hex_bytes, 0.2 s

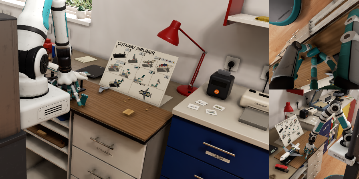R -263 620 1288, 9 99 15, 52 -17 84, 35, tips 0 -25 147, 113 -36 129, 15 20 146, -15 21 147, -113 -37 129. Base. Camera 661, 5 39 92, 99 -13 0

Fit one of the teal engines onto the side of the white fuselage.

800800800800800800D558008418008008008007DF7DA80A8287BF7FF800800800800800800
